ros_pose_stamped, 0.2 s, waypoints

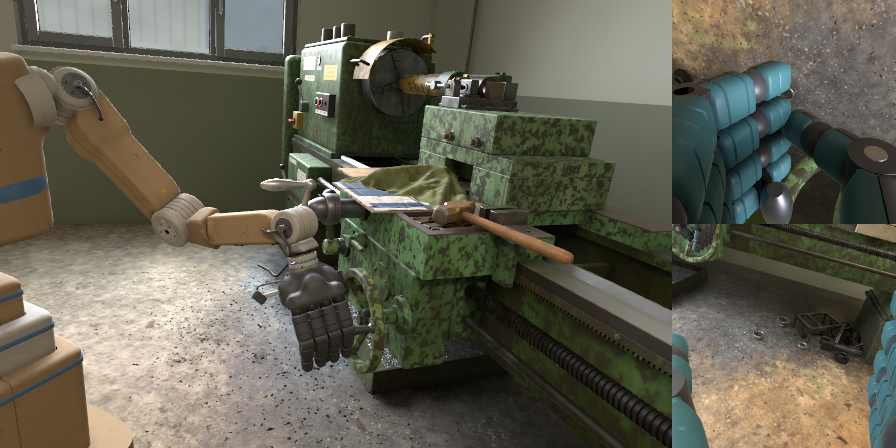R 587 -348 623, 58 81 -7, 81 -55 20, 156, tips 0 -96 181, 43 93 184, 14 93 184, -14 93 184, -43 93 184. L 705 307 564, 36 -8 -93, -66 68 -32, 0, tips 0 12 180, 43 -5 183, 14 -5 183, -14 -5 183, -43 -5 183. Camera 1051 -438 1087, -40 87 -29, 90 44 7
right_pose: {position: {x: 0.5868, y: -0.3483, z: 0.6230}, orientation: {x: -0.611, y: -0.401, z: -0.635, w: 0.250}}
right_gripper: {position: 0.1564}
right_thumb: {thumb_x: 0.0000, thumb_y: -0.0958, thumb_z: 0.1806}
right_index: {index_x: 0.0427, index_y: 0.0929, index_z: 0.1837}
right_middle: {middle_x: 0.0142, middle_y: 0.0929, middle_z: 0.1837}
right_ring: {ring_x: -0.0142, ring_y: 0.0929, ring_z: 0.1837}
right_little: {little_x: -0.0427, little_y: 0.0929, little_z: 0.1837}
left_pose: {position: {x: 0.7049, y: 0.3072, z: 0.5640}, orientation: {x: -0.386, y: 0.903, z: -0.109, w: 0.154}}
left_gripper: {position: 0.0000}
left_thumb: {thumb_x: 0.0000, thumb_y: 0.0120, thumb_z: 0.1796}
left_index: {index_x: 0.0427, index_y: -0.0053, index_z: 0.1830}
left_middle: {middle_x: 0.0142, middle_y: -0.0053, middle_z: 0.1830}
left_ring: {ring_x: -0.0142, ring_y: -0.0053, ring_z: 0.1830}
left_little: {little_x: -0.0427, little_y: -0.0053, little_z: 0.1830}

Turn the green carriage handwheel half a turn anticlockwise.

right_pose: {position: {x: 0.5870, y: -0.3489, z: 0.6232}, orientation: {x: -0.612, y: -0.401, z: -0.635, w: 0.249}}
left_pose: {position: {x: 0.6754, y: 0.2736, z: 0.5577}, orientation: {x: -0.390, y: 0.901, z: -0.114, w: 0.155}}
left_thumb: {thumb_x: 0.0000, thumb_y: 0.0154, thumb_z: 0.1796}
left_index: {index_x: 0.0427, index_y: -0.0097, index_z: 0.1829}
left_middle: {middle_x: 0.0142, middle_y: -0.0097, middle_z: 0.1829}
left_ring: {ring_x: -0.0142, ring_y: -0.0097, ring_z: 0.1829}
left_little: {little_x: -0.0427, little_y: -0.0097, little_z: 0.1829}
